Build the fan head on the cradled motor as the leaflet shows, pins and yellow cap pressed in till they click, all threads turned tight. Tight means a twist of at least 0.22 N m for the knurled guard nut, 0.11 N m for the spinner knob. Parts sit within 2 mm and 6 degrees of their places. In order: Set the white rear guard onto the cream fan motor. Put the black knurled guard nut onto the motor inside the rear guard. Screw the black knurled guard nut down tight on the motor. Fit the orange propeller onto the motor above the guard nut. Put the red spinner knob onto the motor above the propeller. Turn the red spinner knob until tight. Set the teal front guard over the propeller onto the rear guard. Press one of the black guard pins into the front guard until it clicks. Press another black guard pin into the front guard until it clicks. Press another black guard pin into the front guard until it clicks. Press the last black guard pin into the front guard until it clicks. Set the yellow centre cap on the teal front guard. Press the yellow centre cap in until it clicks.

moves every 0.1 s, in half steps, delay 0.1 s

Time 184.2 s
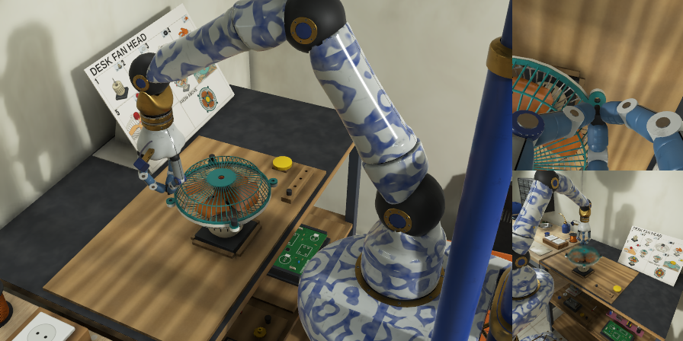C538 R448694493500600500431500572006t500489645i510505645m491505645e516599466

R500502500503500501500
R503508501509500504500
R503510501509500504500t501526482i468479469m532481472
R502510499506500504500
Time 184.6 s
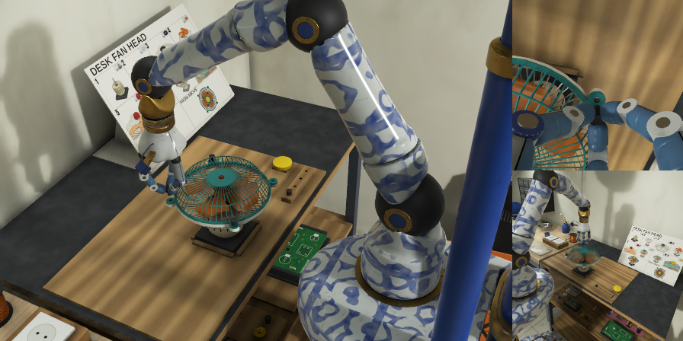C538 R448695493498600503431496572006t500489645i510505645m491505645e516598465

R500510500
R500510500
R500510500t501526482m531481472
R500510500t501526482i467481469
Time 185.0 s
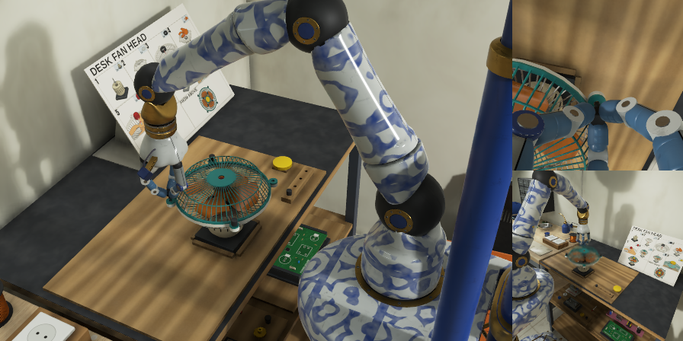C538 R448698493497600505431494572006t500489645i511504645m491505645e516598464

R500508500t501526482
R501504502t501526482
R501504502t501526482
R500508500t501526482
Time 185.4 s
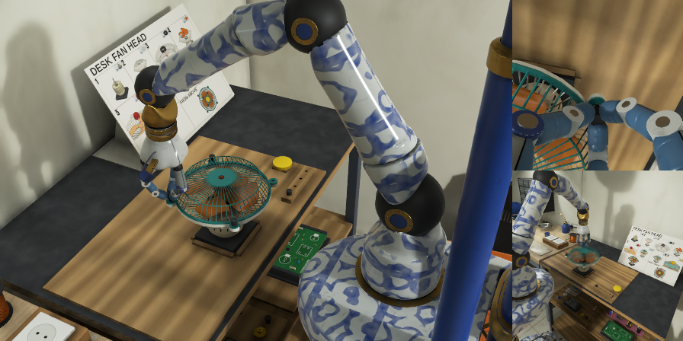C538 R448699494497600505431494572006t500489645i511504645m491505645e516598464

R500510500t502526481
R500512500t502526482
R500514500t502526482
R500514500t502526482
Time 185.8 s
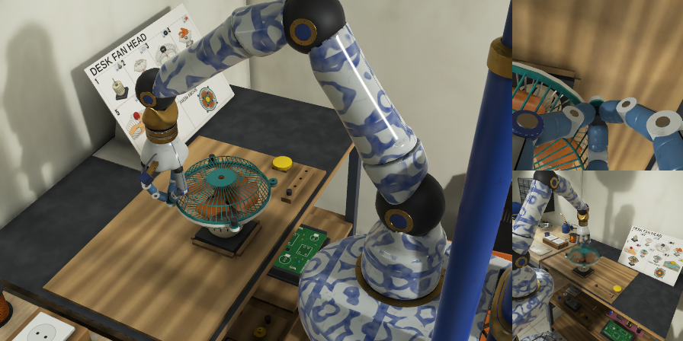C538 R448700494497600505431494572006t500489645i510504645m491505645e515598465

R500514500t502526482i467481469
R500516500t502526482
R500516500t502526482
R500516500i467482470m533481470
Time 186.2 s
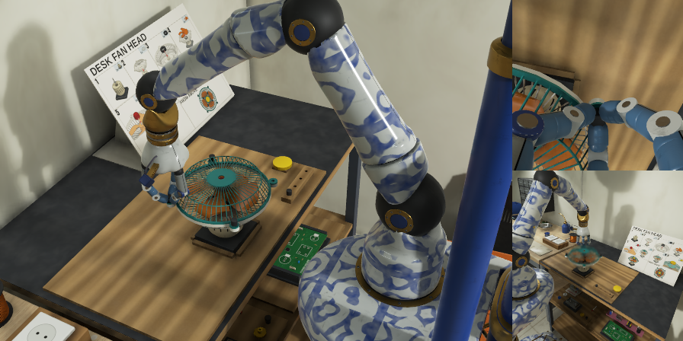C538 R448701494497600505431494572006t500489644i510504645m491506645e515599465

R500518500
R498500501
hold
hold
